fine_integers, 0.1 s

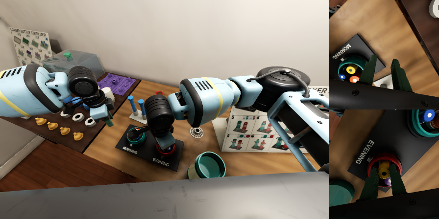R 352 0 83, 0 0 -100, 89 45 0, 22. L 459 222 110, 0 0 -100, 95 30 0, 29. Base. Camera 176 -4 518, 63 -4 -77, -6 -100 0
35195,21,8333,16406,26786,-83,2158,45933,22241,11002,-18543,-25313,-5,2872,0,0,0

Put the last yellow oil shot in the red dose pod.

35193,20,7233,16408,26779,-62,1170,45929,22237,11018,-18546,-25313,-8,2872,-9,-10,0
